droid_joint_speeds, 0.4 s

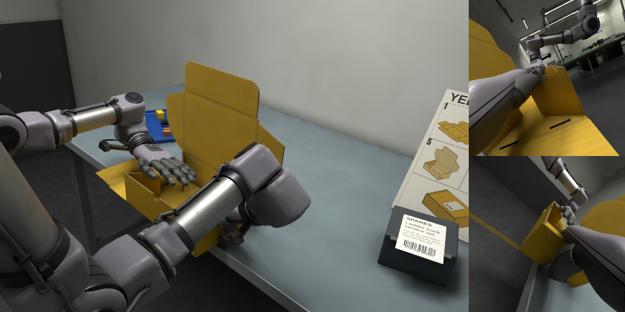R joints 8 0 98 48 -94 -79, 446 -123 816, 10 20 -98, 6 98 21, 3, tips 13 43 121, 22 60 123, 5 62 123, -12 63 121, -34 75 109. L joints 22 3 67 74 -101 -81, 446 80 814, -24 -53 -81, -3 84 -54, 27, tips 49 -106 74, 30 -143 97, 5 -153 102, -20 -144 98, -44 -122 86. Torso joints 491. Base. Camera 21 -539 1317, 66 59 -47, 68 -73 4

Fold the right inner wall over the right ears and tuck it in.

[0.00, 0.02, 0.01, 0.05, -0.01, 0.01, 1.00, 0.000, 0.000, 0.000, 0.000, 0.000, 0.000, 0.000, 0.000, 0.000, 0.000, 0.000, 0.000, 0.000, 0.000, 0.000, -0.08, -0.09, 0.38, -0.02, -0.06, 0.31, 0.72, 0.009, 0.001, 0.000, 0.000, 0.000, 0.000, 0.000, 0.000, 0.000, 0.000, 0.000, 0.000, 0.000, 0.000, 0.000, 0.001, 0.000, 0.000, 0.000]
